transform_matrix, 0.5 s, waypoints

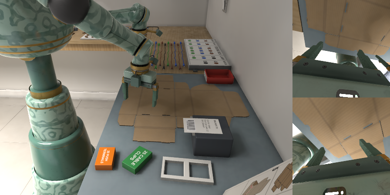R 399 -47 70, -4 2 -100, 95 -32 -5, 110. L 377 166 134, 0 0 -100, 0 -100 0, 110. Base. Camera 506 -801 518, -9 86 -50, 100 10 -2
right matrix: 0.320 0.947 -0.042 0.399 0.948 -0.319 0.024 -0.047 0.009 -0.048 -0.999 0.070; gripper: 0.110
left matrix: 1.000 0.000 0.000 0.377 0.000 -1.000 0.000 0.166 0.000 0.000 -1.000 0.134; gripper: 0.110
base: 0.000 0.000 0.000

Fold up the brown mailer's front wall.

right matrix: 0.006 1.000 -0.006 0.415 1.000 -0.006 0.029 -0.011 0.029 -0.006 -1.000 0.077
left matrix: 1.000 0.001 0.000 0.377 0.001 -1.000 0.000 0.165 0.000 0.000 -1.000 0.134
